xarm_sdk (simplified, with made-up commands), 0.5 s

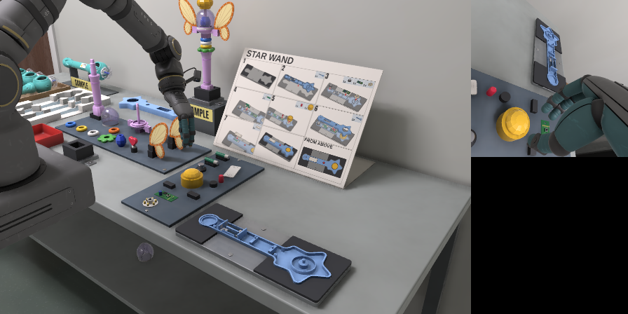R 480 -28 109, -1 0 -100, -50 -86 1, 30, tips 13 18 105, 18 61 105, 3 61 105. Base. Camera -223 -732 527, 71 56 -43, 62 -79 0
arm.set_servo_cartesian([479.5, -27.5, 109.2, 179.7, 0.3, -30.2])
arm.set_gripper_position(321)
arm.move_thumb(12.7, 17.8, 104.7)
arm.move_index(17.6, 60.6, 105.3)
arm.move_middle(3.2, 60.9, 105.1)
base.move(0.0, 0.0, 0.0)

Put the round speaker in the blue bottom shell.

arm.set_servo_cartesian([525.0, -15.3, 64.0, 180.0, 0.0, -30.1])
arm.set_gripper_position(324)
arm.move_thumb(12.6, 17.5, 104.7)
arm.move_index(17.5, 60.3, 105.3)
arm.move_middle(3.3, 60.5, 105.1)
base.move(0.0, 0.1, 0.0)
